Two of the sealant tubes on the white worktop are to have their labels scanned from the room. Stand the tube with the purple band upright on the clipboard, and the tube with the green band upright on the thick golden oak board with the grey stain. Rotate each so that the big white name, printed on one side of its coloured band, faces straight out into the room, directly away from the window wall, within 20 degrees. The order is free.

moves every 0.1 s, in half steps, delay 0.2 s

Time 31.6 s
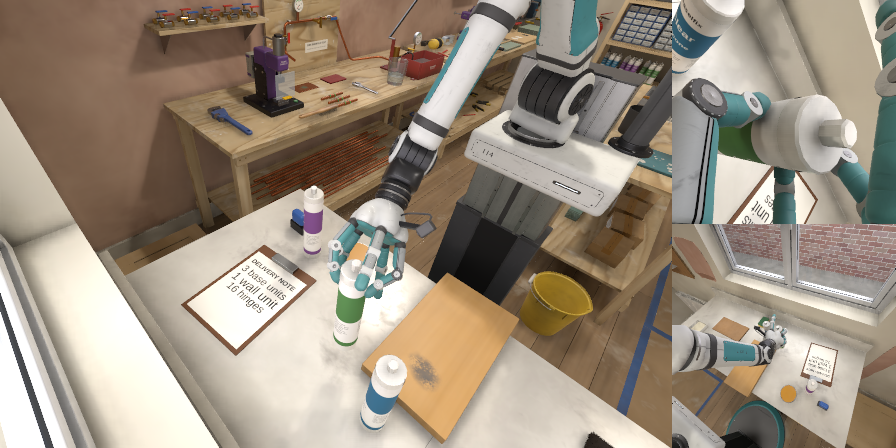C542 R519611342462558428412500547042t500471646i593469643m516524645r483524646l400468640e587488417

R555502506500532500500
R552506505499532498500
R552508505499534498500
R553510507502536499500
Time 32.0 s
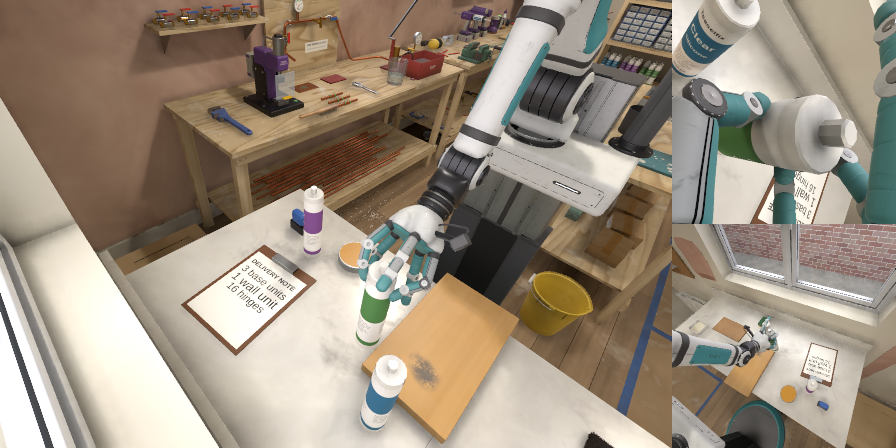C542 R532612342444559441427499569042t500471646i592470644m516524645r483524646l400468640e597484413

R554510509502536499500
R555512511499536498500
R555516511499538498500
R554516509501540497500i499500500m493481491r510480489
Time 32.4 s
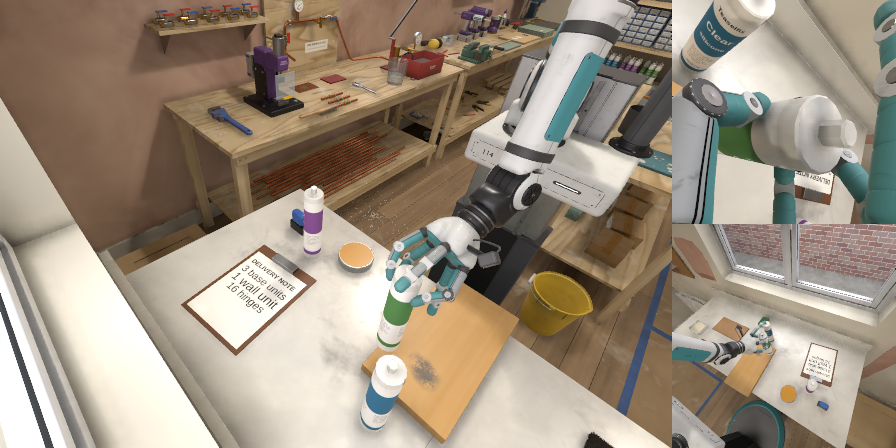C542 R542615343433560456445499583042t500471646i592470644m516524645r483524646l400468640e605484407

R552518510501540497500
R552520510499538498500
R550520511499536498500i498501501
R546522511501534497500
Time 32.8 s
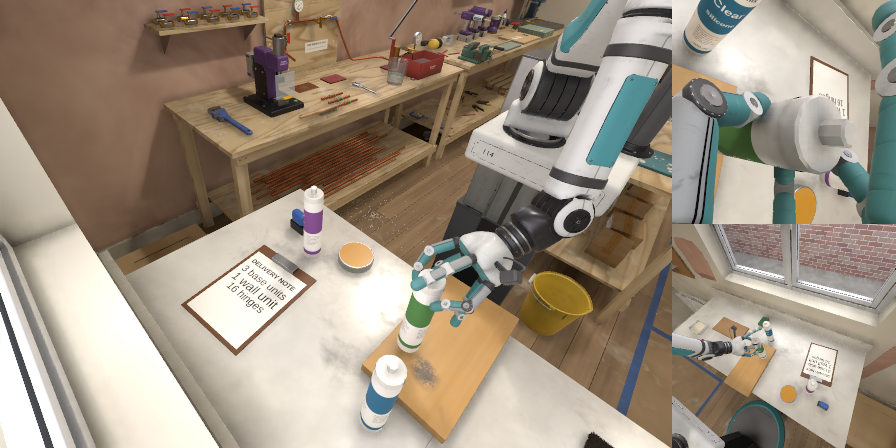C542 R555620346423561480474499597042t500470646i591470644m516524645r483524646l400468640e613487398

R541522511501532497500
R534520510500524500500
R526520507500518500500
R517520507499512498500i499500500r508479489
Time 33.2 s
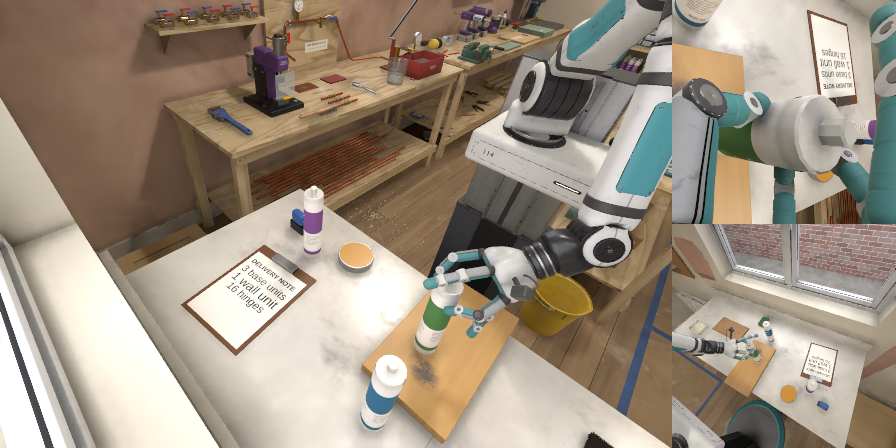C542 R564625348421562499499499600042t500470646i590471645m517524645r483524646l400468640e619492390

R511524508501508497500
R504520509m486485491r508482491
hold
hold
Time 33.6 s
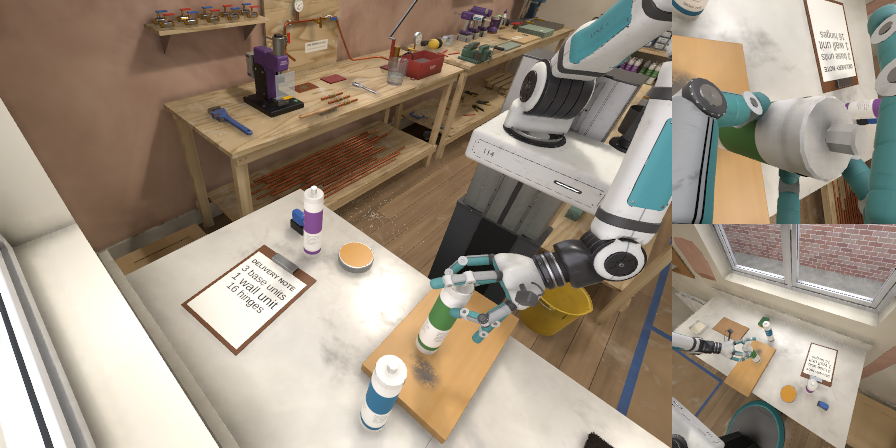C542 R568627348421561505507500600041t500470646i589471645m520521645r489524644l400468640e622495385

R496514506
R496514506
R496518506503500496500
R496522506504498494500
R496524506
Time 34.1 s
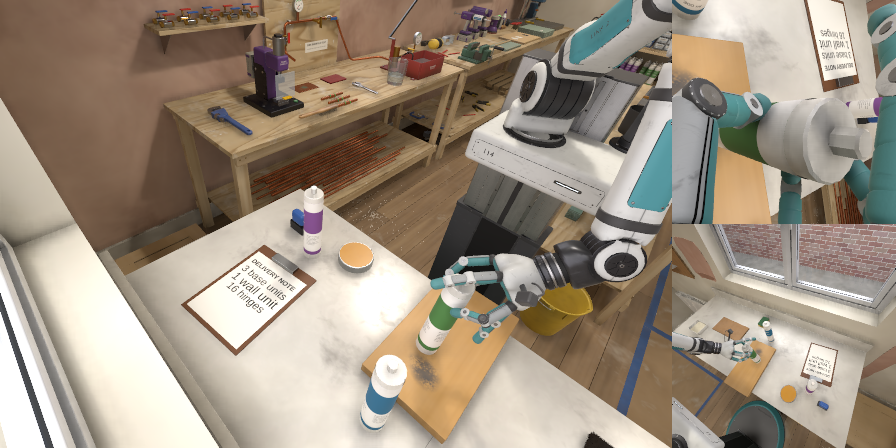C542 R568627348421561505507500600040t500471645i589471645m520522646r490525644l400468640e622495385

R496526506504500494500
R498528505504500494500
R498498501500500500500r499482495
R497494504500500504500
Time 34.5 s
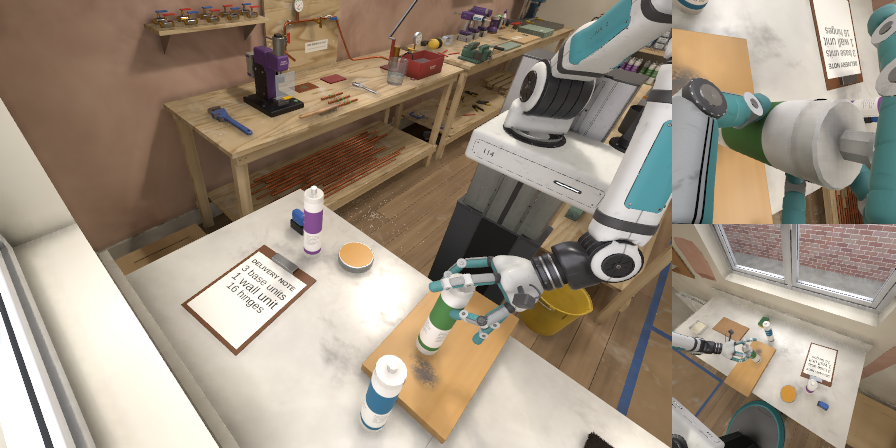C542 R568629348422563505507500600040t500471645i589471645m520522646r495525642l400468640e621496385

hold
R498498505500498500500m492485491r504483493
hold
hold
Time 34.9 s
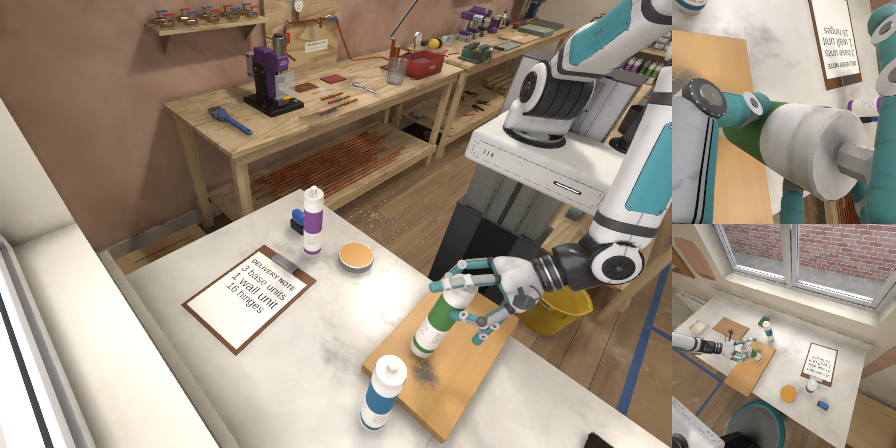C542 R568629348422562506507500600038t500471645i589471645m515523645r493524643l400468640e622496385

R498494505501500502500
R498490505
R500490504504500496500m493484492r505483493
R502492504506500490500
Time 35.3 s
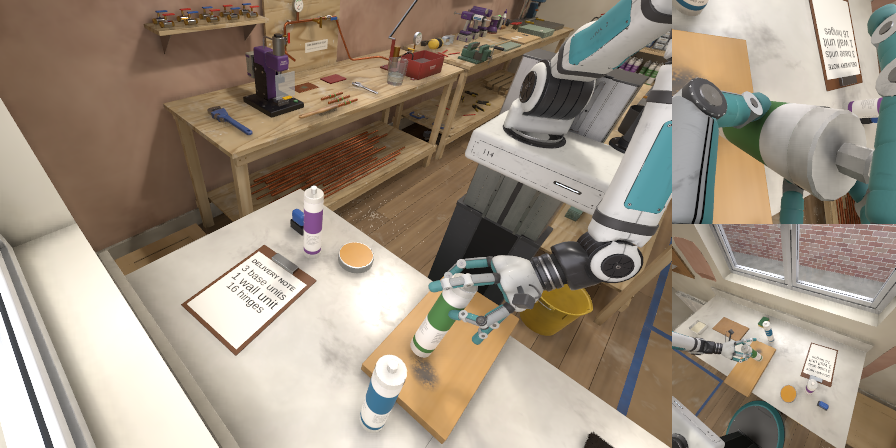C542 R568629348422562505507500600038t500471646i589471645m516522645r493524643l400468640e622496385

R501494502506500486500
R499494503510500484500
R499496503510502484500
R501496502507502487500
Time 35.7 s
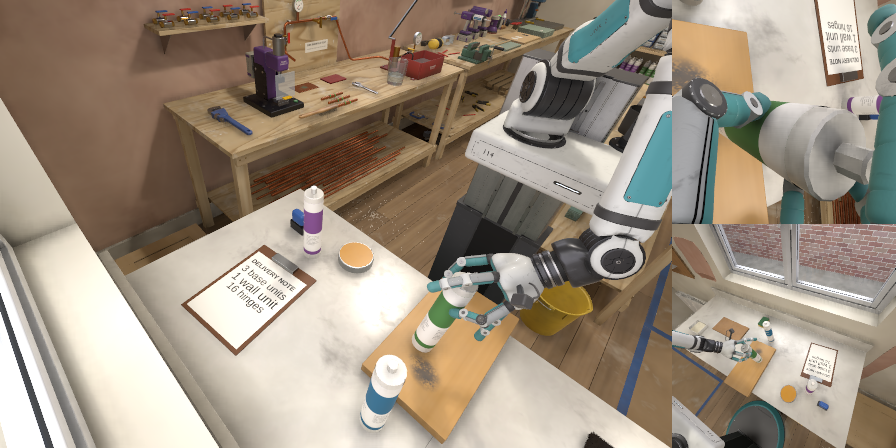C542 R568628349425566508506496600038t500471646i589471645m516522646r494524643l400468640e621494387

R502496504503500492500
Rt499523488m493484492r506483492
hold
hold
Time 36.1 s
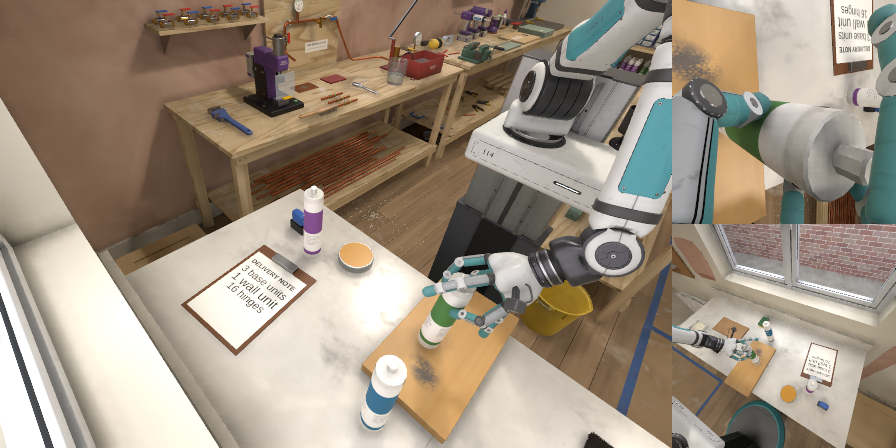C542 R568628349433573513506489599038t500471646i589471645m516522646r494524643l400468640e619492389

hold
hold
hold
R498498505
hold
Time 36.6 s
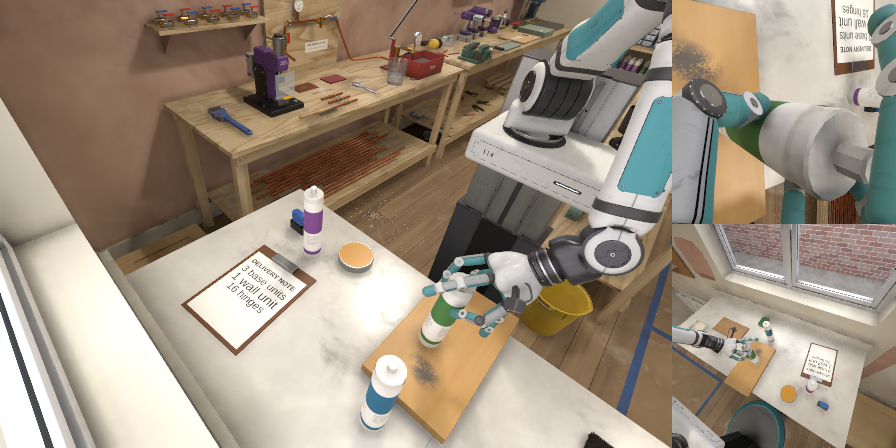C542 R568628349433573512506489599039t500471646i589471645m517522646r495525643l400468640e619492390

hold
hold
R499496503497500499500
R499494503494500496500
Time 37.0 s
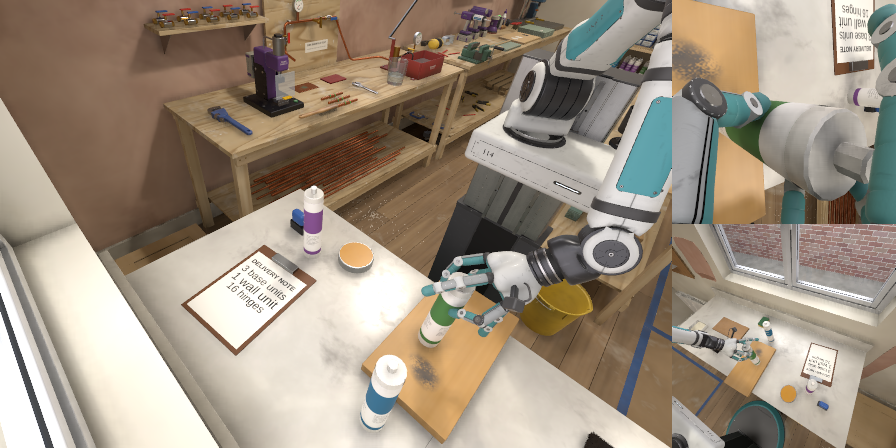C542 R568628349433573512506489599039t500471646i589471645m517522646r495525643l400468640e619492390

R502498504493500495500
R500504504t499523488m493484492r506484492
R499504503
R501500502t499523488
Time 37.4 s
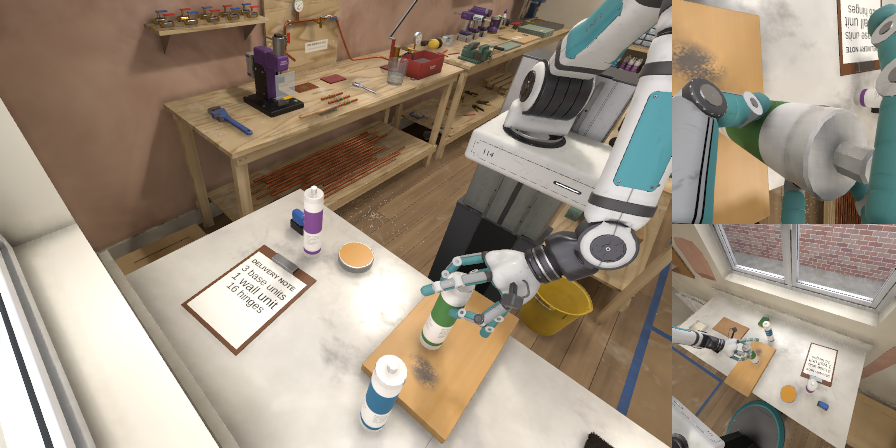C542 R568628349435576510506492600039t500471646i589471645m517522646r495525643l400468640e618491391

Rt499523488
Rt499523488m492485492
Rt499523488
R499498503t499512495m496492497r503491497
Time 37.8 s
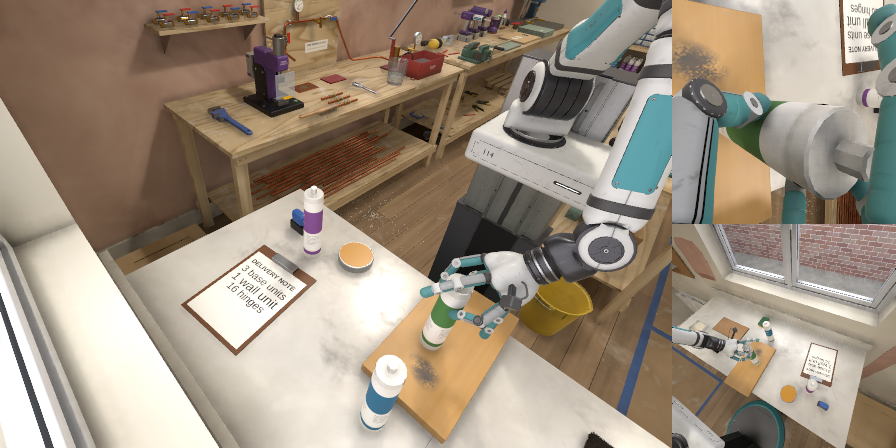C542 R568629349435576510506492600039t500471646i589471645m518521646r496525642l400468640e618492390

Rt500499500m500499500r500499500
R502496504m500501500r500501500
Rr499500500
Rt500500499m500501499r499501499
Rm501500499r499501499
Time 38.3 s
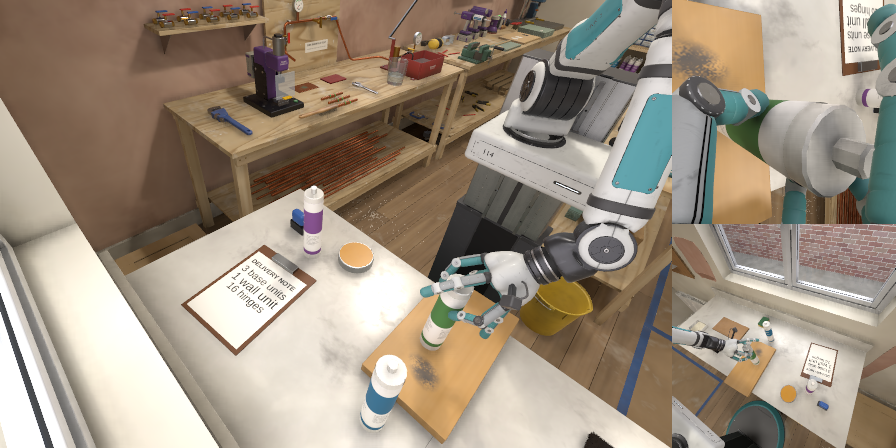C542 R568629349435576510506492600042t500468646i589471645m519523646r495526643l400468640e618491390

Rt500496500i502499499m504504500r496504500
Rt500491500i512496494m506509500r489509502l494498495
Rt500488501i516495491m507511501r484508504l495498496
R501496502t500487500i518495488m507511500r484512503l490496492
R505492502t500488501i511497492m506511501r485509502l490497492
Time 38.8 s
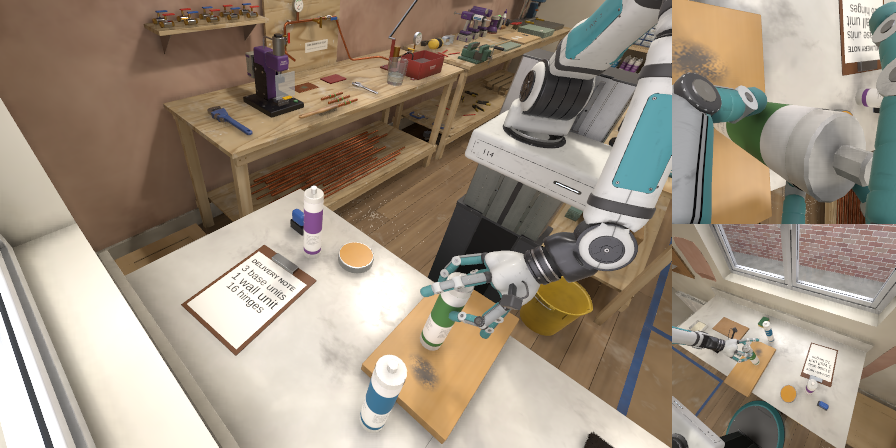C542 R568629349435575510506492600052t500464646i592470644m522527646r491531643l400468640e618491390

R510486502t500488500i508497493m506511500r488509500l493498494
R521474501i505498495m505508500r492505500
R533458499t500496500l496499496
R531434500498498501500
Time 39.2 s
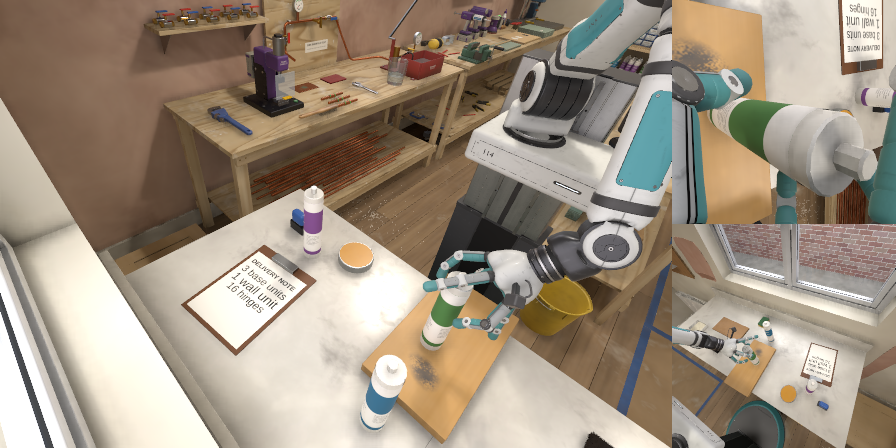C542 R570627349435575510506492600085t500448647i609465633m529540647r472541646l391465633e619491391

R514410506499496503500l497499497
R488398515501494502500
R462400522501490502500
R443410529499488503500
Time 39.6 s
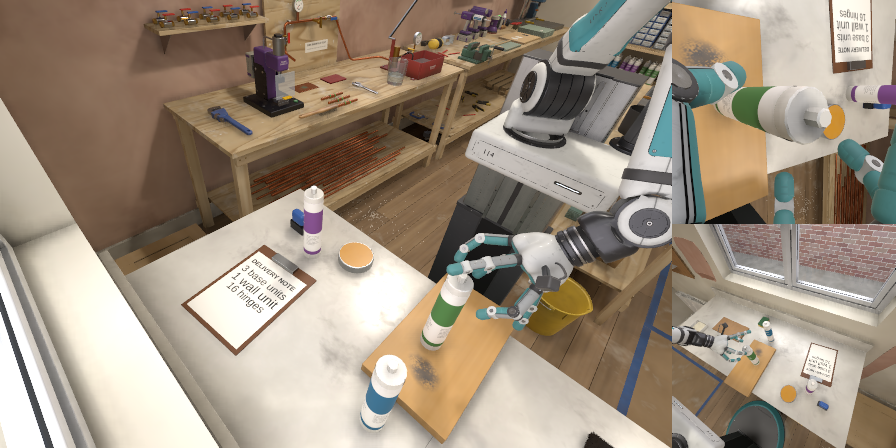C542 R575614348434575508504493600094t500444647i612463629m532544646r468544646l388464629e624483402

R431418532498488505500
R425426538500486504500
R419436543500484504500
R415446549498484505500
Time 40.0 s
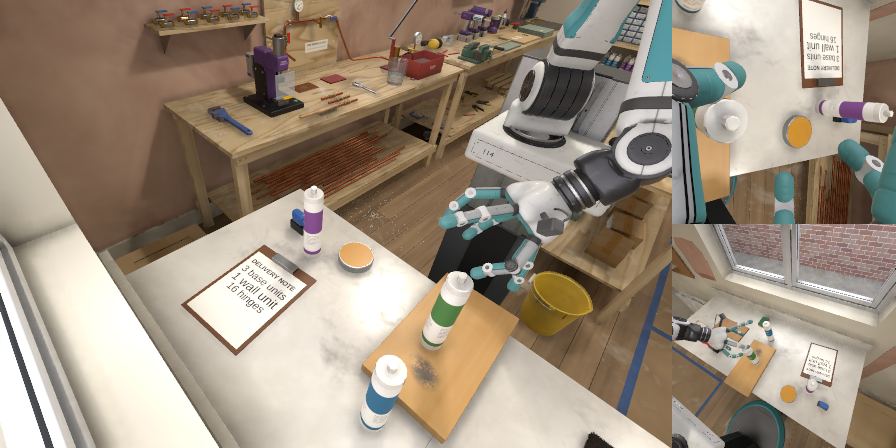C542 R564593353432574502496494600094t500444647i612463629m532544646r468544646l387464629e623475422

R414456557498482505500
R412468562497480508500
R411480567497478508500
R420492567496478506500
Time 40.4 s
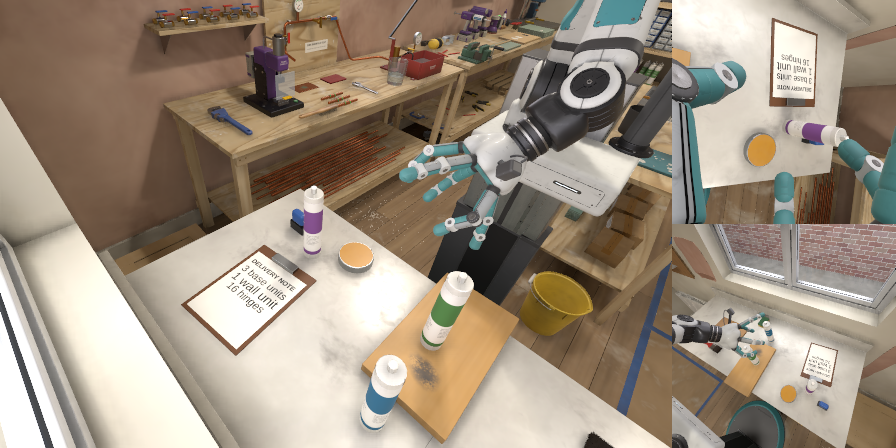C542 R545582363431572492483494598094t500444647i612463629m532544646r468544646l387464629e625472438

R435500562498480505500
R446506554498482505500
R459508543497486504500
R471508532499490503500
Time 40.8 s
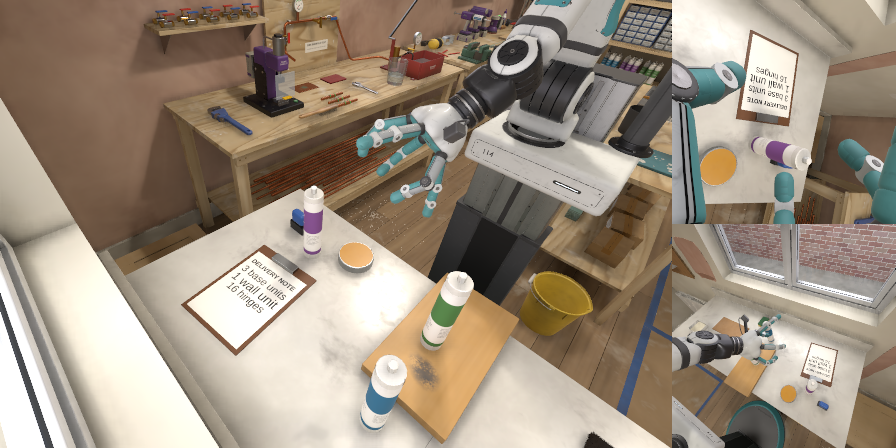C542 R530579375430569481469495595094t500444647i612463629m532544646r468544646l387464629e629472445

R479506526499492503500
R482506522499494503500
R485506519499494503500
R487506518498494501500
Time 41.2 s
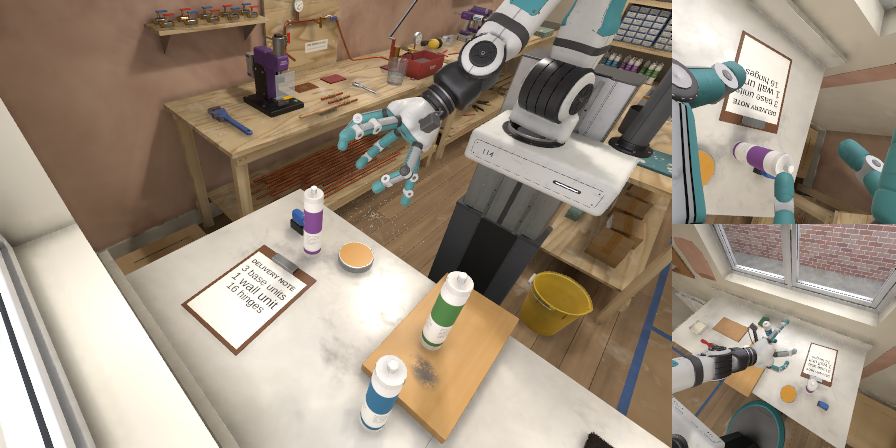C542 R521581384431567472459495591094t500444647i612463629m532544646r468544646l387464629e628472444

R487506518498494501500
R488506517499494503500
R489508519499494503500
R489508519498494501500
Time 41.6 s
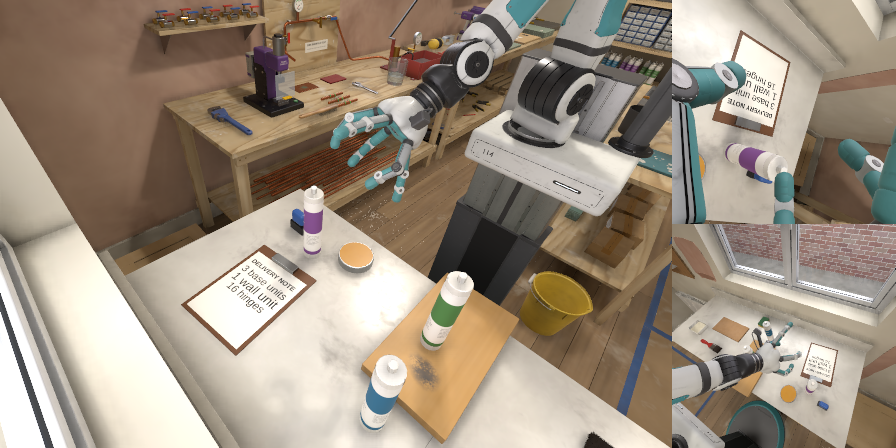C542 R518582388431566469455496589094t500444647i612463629m532544646r468544646l387464629e626472443

R488508520498494501500
R483510524499492503500
R482512527499490503500
R480518535499486503500
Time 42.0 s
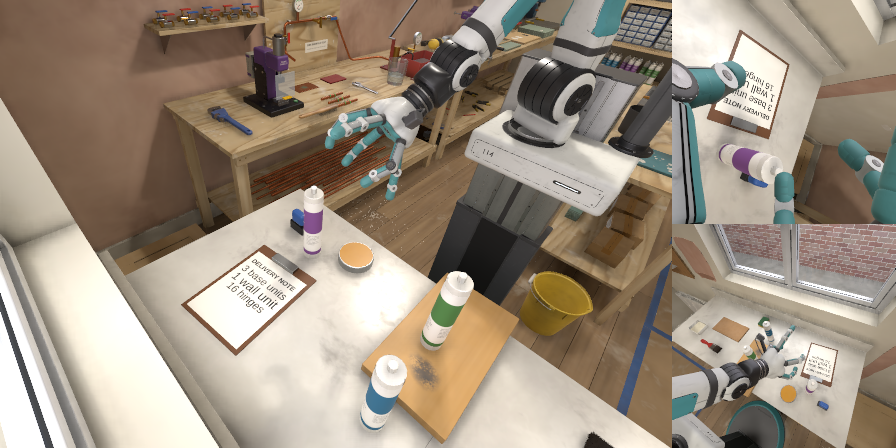C542 R516584391432565465451496587094t500444647i612463629m532544646r468544646l387464629e624472443

R474526547497480504500
R472532555495478503500
R471542566495474503500
R469554576494466505500
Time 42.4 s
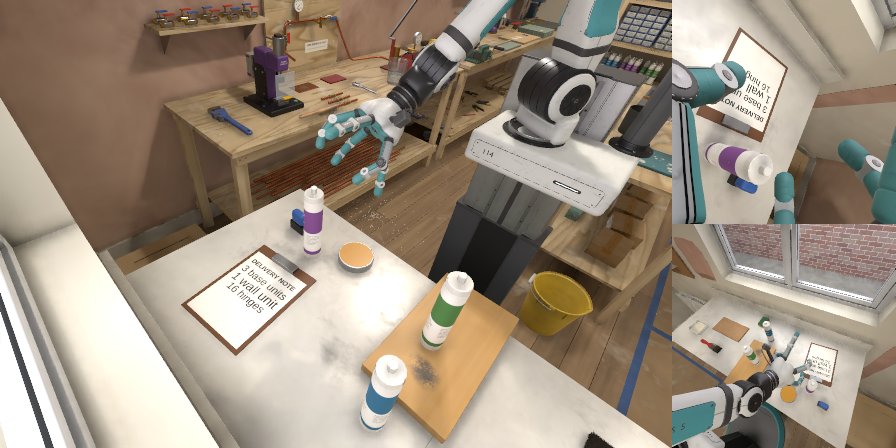C542 R511589399435562457442496581094t500444647i612463629m532544646r468544646l387464629e616473442

R472560581494462505500
R476562581493462504500
R483562578493464504500
R488562573491464504500
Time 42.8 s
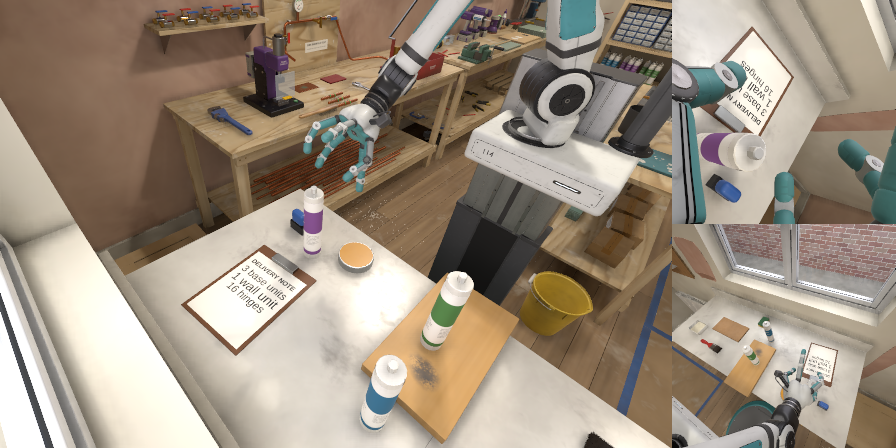C542 R505598412444559441426497568094t500444647i612463629m532544646r468544646l387464629e595479448

R493556566492466502500
R497552560494468501500
R499542547496474500500
R502530535496482500500
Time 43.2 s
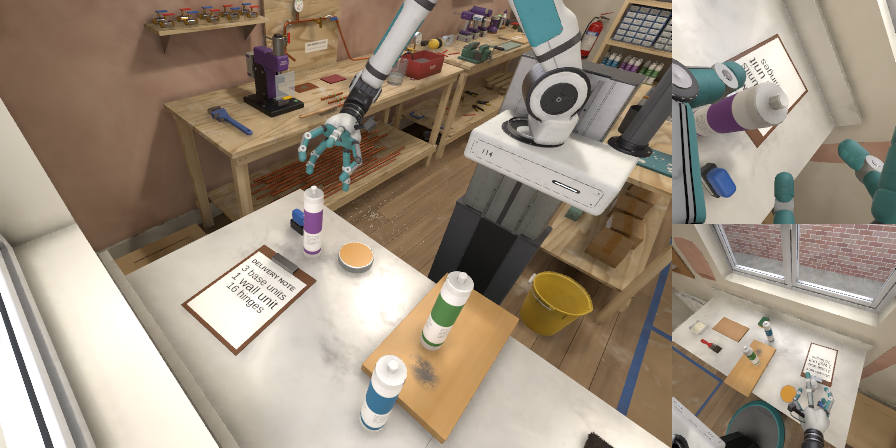C542 R502613430464552423409499542094t500444647i612463629m532544646r468544646l387464629e575493462

R503516519498490501500
hold
R502498499
hold
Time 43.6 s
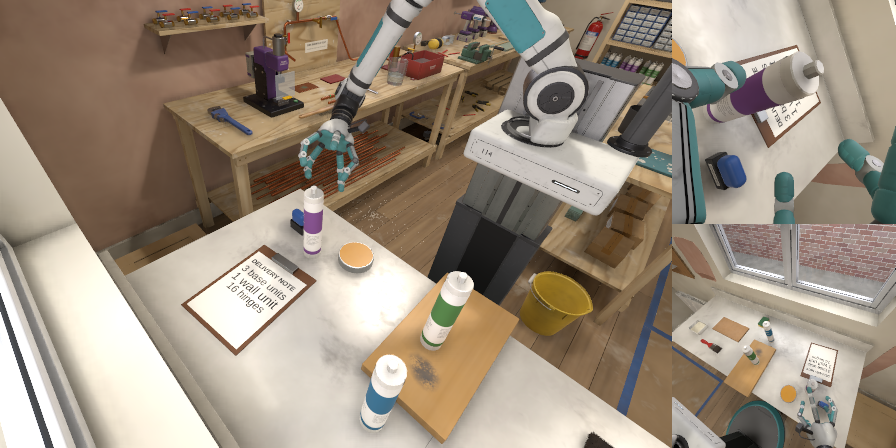C542 R502620438476549417404500528094t500444647i612463629m532544646r468544646l387464629e567502470

hold
hold
hold
R504498496
hold
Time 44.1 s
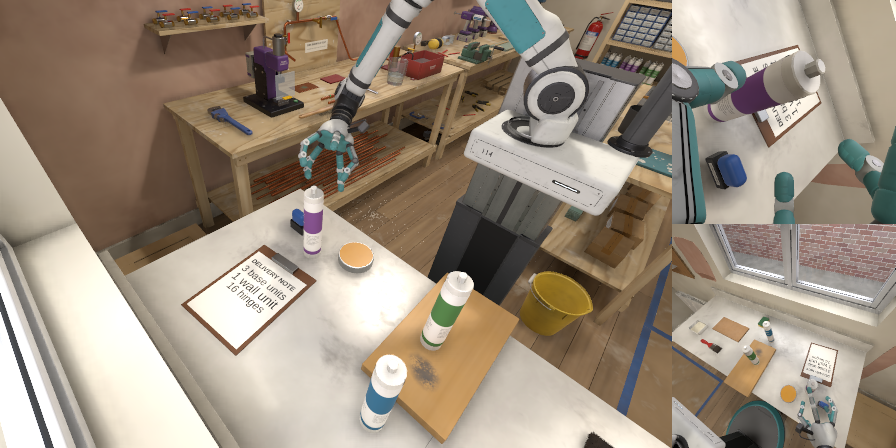C542 R502620438476550417404500528094t500444647i612463629m532544646r468544646l387464629e567503470

hold
R501500497
R498508483t500504500m498497500r502497500
R494518465t500507500m496494500r504494500
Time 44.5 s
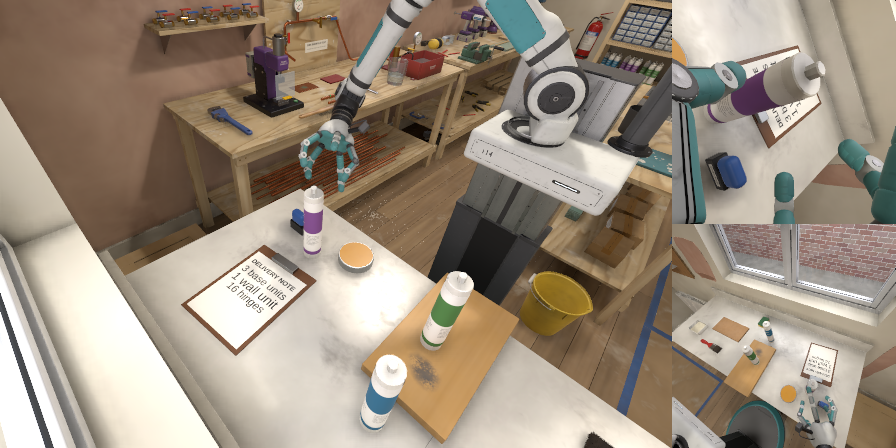C542 R502620437476550417404500528094t500444647i612463629m532544646r468544646l387464629e567502470

R490526449t500510500m494492500r506491500
R489532443t500511500m493491500r507491500
R488530445t500502500m499499500r500499500
R490526454t500508498i498501502m496494499r504495499l502500502
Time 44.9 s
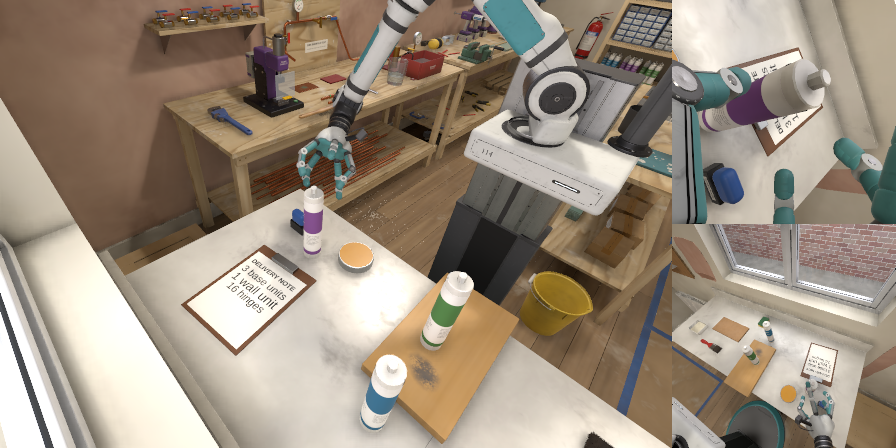C542 R500624431476550417404500528082t500451647i612463629m529540646r471539646l387464629e564505467

R495518467t500502500i501500500m499499500r500499500l500499500
R497512477t500504500m497496500r503497500
R499506485m499499500r501499500
R501502493t500511497i496501503m494491498r506492498l504502503
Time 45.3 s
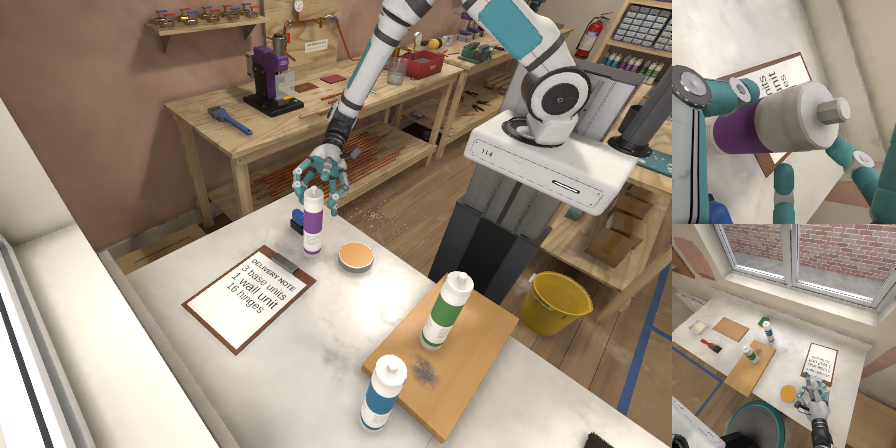C542 R498630421476550417404500528067t500459646i612464630m525534646r475534646l388463630e559509462

R501500497t500501500i499500500m500499500r500500501l500501500
Rt500501500m499499500r500499500
Rt500496502m501503501r499502501
Rt500498501i501500500l499499499
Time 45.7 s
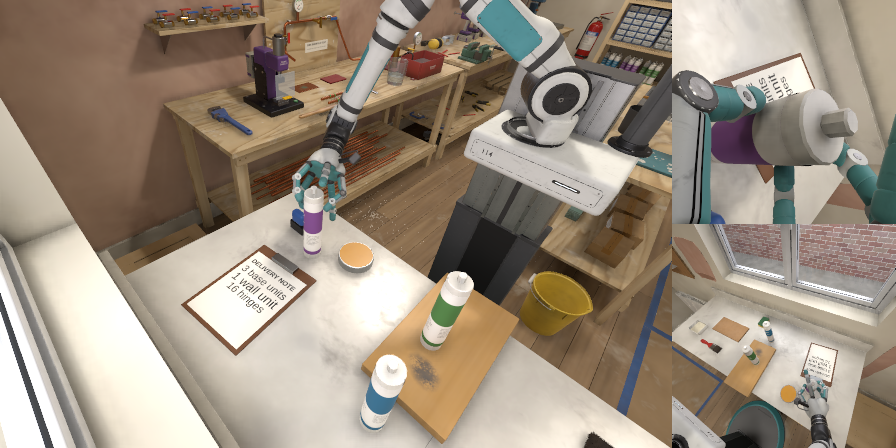C542 R497632418476550417404500528057t500465645i611464631m522530646r478530645l390464631e558510461

hold
Ri501500500
hold
R505498502
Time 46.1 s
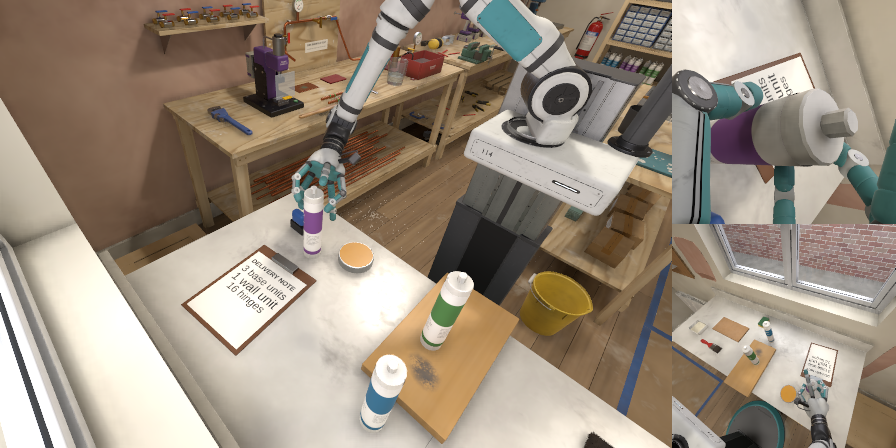C542 R497632418476550417404500528061t500462647i613463629m522531646r477532646l388464629e558510461

hold
hold
hold
Rt500503500m499497500r501497500
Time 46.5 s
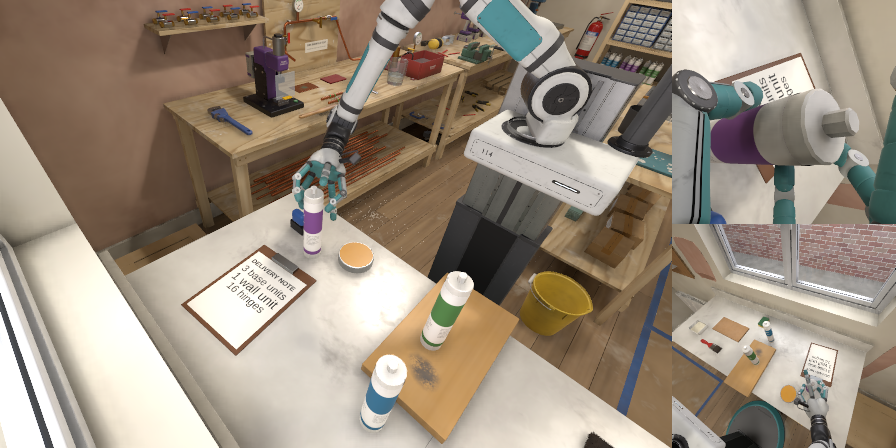C542 R497632418476550417404500528062t500461647i613464629m522532646r477532646l387463629e558510461

Rt500505500m498496500r502496500
Rt500505500r502496500
Rt500505500m497496500r503496500
Rt500505500m497496500r503497500
Rt500505500r503497500
Rt500499500m497496500r503496500
